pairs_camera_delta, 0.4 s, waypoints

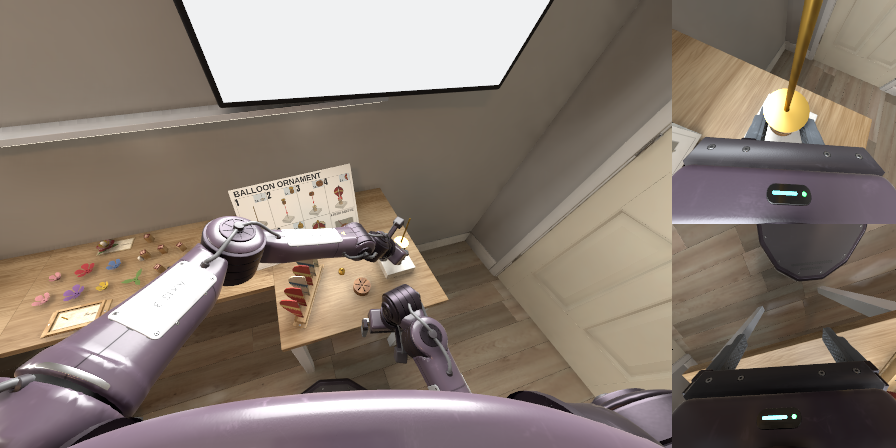R 140 306 639, 0 65 76, -100 4 -3, 110. L 219 84 775, 57 11 81, 62 60 -51, 40. Base. Camera 739, 0 -65 -76

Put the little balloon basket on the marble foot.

R: position x=+0 y=+0 z=+0 | L: position x=+1 y=+26 z=+30 rotation rx=+0.1 ry=-0.1 rz=+0.1 grip=-39 | base forward=+0 left=+0 turn_left=+0.0
